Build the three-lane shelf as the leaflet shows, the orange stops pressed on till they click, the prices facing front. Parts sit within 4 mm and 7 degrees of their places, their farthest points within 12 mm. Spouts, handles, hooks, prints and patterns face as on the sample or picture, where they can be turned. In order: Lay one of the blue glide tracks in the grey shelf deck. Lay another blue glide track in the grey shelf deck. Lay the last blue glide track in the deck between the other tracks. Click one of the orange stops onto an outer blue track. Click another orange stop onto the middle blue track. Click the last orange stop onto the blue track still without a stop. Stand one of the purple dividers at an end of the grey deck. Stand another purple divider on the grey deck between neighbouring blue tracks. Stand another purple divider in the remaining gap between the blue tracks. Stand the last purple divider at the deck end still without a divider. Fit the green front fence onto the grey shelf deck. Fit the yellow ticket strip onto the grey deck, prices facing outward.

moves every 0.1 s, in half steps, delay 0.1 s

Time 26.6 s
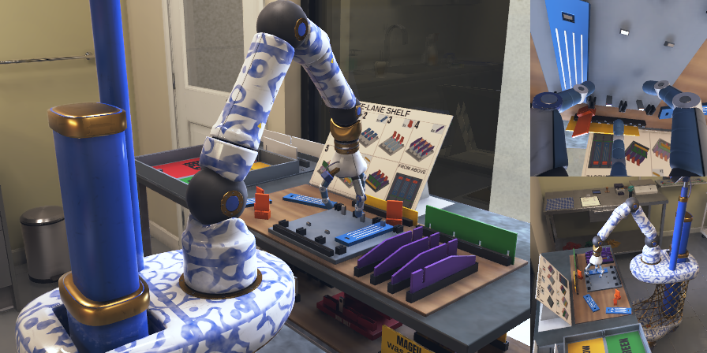C517 R549617585510598517470486594077t500453647i541524647m460523647e508506520

R466502588522544499500
R466502590517544508500
R467502594509544517500
R467502596497544523500
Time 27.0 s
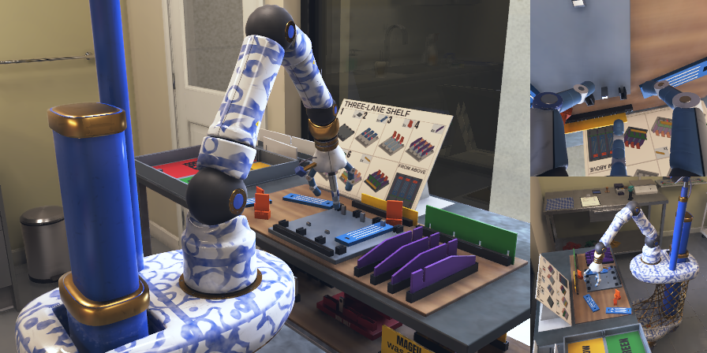C517 R541618608514596525508473596077t500453647i541523647m460523647e502510533

R469504593487544524500
R469506591483542525500
R472508587481540521500
R475510578480538515500
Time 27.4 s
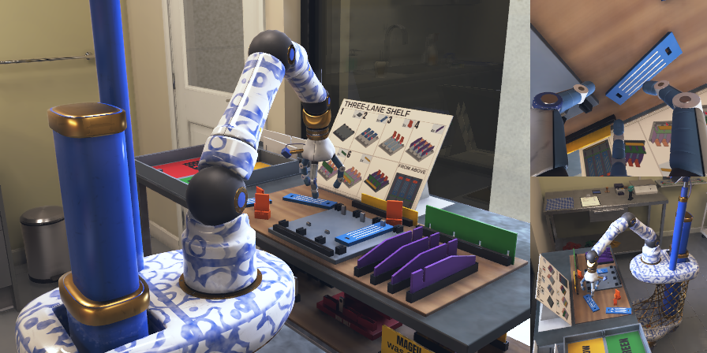C517 R534619627503599510542490590077t500453647i541523647m460523647e503525552

R479516562483530510500
R486522542489518506500
R493520521494510503500
R497518508
